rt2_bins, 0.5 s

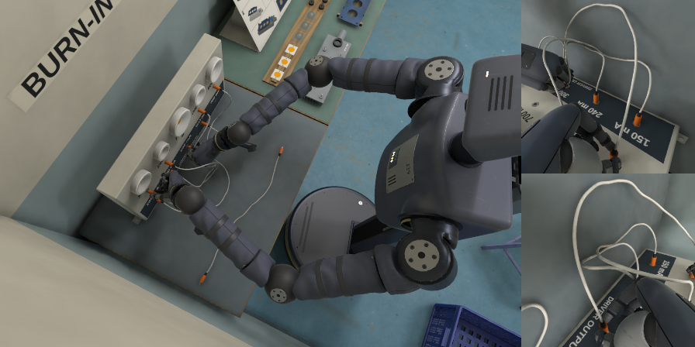R 700 -33 54, 73 -35 -59, 19 93 -31, 2, tips 15 35 124, 16 60 125, 6 43 74, -10 40 67, -22 39 60. L 743 168 142, 85 21 -49, 16 77 61, 2, tips 15 -34 125, 16 -58 127, 6 -43 75, -10 -40 66, -21 -39 59. Base. Camera 429 367 1105, 2 -34 -94, -97 -24 6

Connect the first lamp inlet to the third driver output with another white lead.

0 132 127 128 128 128 128 255 131 152 116 133 105 116 128 128 126 128 128 126 129 128 126 131 128 129 128 128 128 255 131 106 117 133 148 116 129 128 124 128 128 124 128 127 124 128 128 128
